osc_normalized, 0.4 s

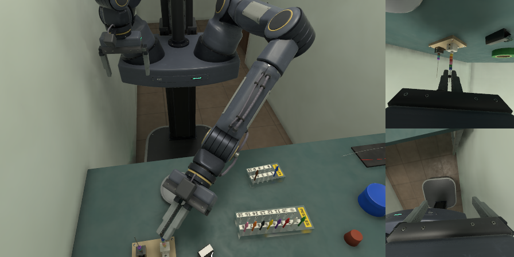R 261 -165 187, 0 0 -100, 0 -100 0, 110. L 732 -49 88, 70 -59 -39, 64 77 0, 7. Camera 936 -3 599, -70 5 -71, 7 100 0

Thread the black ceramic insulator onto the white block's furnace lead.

[0.000, 0.000, 0.000, 0.000, 0.000, 0.000, -1.00, -0.001, 0.006, -0.027, 0.029, 0.031, 0.000, 0.92]
